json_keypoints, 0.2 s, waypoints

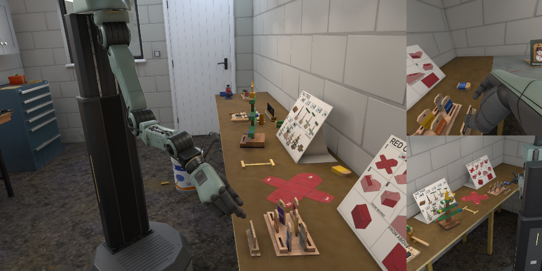R 840 -78 128, 46 49 -74, 73 -69 0, 25, tips 19 25 148, 20 87 150, 8 52 90, -13 48 80. Base. Camera 1334 -640 601, -71 63 -32, 68 73 -6
{"arm": {"points": [785.3, -136.7, 217.4, 823.6, -62.6, 128.2, 856.6, -93.8, 128.0], "thumb": [19.3, 25.1, 148.3], "index": [19.7, 86.8, 150.1], "middle": [8.1, 52.4, 89.7], "ring": [-13.4, 48.3, 79.8]}, "base": [0.0, 0.0, 0.000]}

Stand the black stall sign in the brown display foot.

{"arm": {"points": [785.5, -136.7, 179.7, 823.7, -62.6, 90.4, 856.9, -93.9, 90.3], "thumb": [19.4, 24.9, 148.3], "index": [19.3, 87.2, 150.0], "middle": [8.1, 52.4, 89.8], "ring": [-13.4, 48.2, 80.0]}, "base": [-0.8, 0.0, 0.000]}
